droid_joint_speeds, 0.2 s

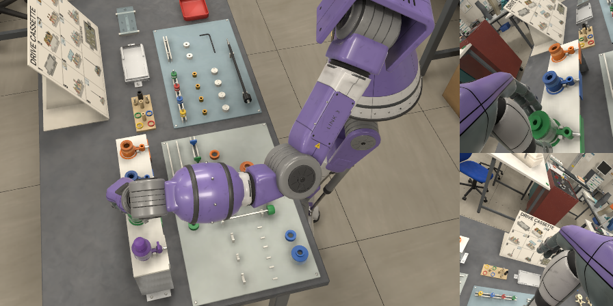R joints 120 24 -78 123 -100 102 -84, 355 3 480, 0 0 -100, 100 0 0, 96, tips 15 -12 123, 21 106 124, 4 106 125, -13 107 122. L joints 31 42 9 70 65 -81 -56, 461 444 158, -1 0 -100, -80 60 1, 50, tips 15 -14 124, 24 -78 125, 6 -79 125, -10 -40 66. Torso joints 532. Base. Camera 191 944 1141, 6 -57 -82, -99 -11 0

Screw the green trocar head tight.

[0.01, -0.01, 0.00, 0.00, 0.01, 0.01, 0.01, 0.00, 0.000, 0.000, 0.000, 0.000, 0.000, 0.000, 0.000, 0.000, 0.000, 0.000, 0.000, 0.000, -0.63, -0.27, 0.29, 1.10, -1.25, 0.52, 2.36, 0.48, 0.000, 0.000, 0.000, 0.000, 0.000, 0.000, 0.000, 0.000, 0.000, 0.000, 0.000, 0.000, -0.001, 0.000, 0.000, 0.00]
